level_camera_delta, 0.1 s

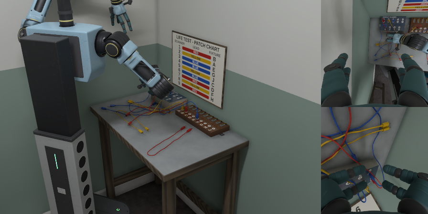R -81 740 1812, -12 75 66, -60 -58 55, 30, tips 19 -23 109, 19 23 109, -19 23 109, -19 -23 109. L -221 353 1786, 9 96 27, 59 17 -79, 112, tips 19 66 131, 19 -66 131, -19 -66 131, -19 66 131. Base. Camera 853, -1 43 90, 100 2 0

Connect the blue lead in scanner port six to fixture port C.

R506530493461487481501i500500500m500500500r500499500 L500500500500500500500 B500500500
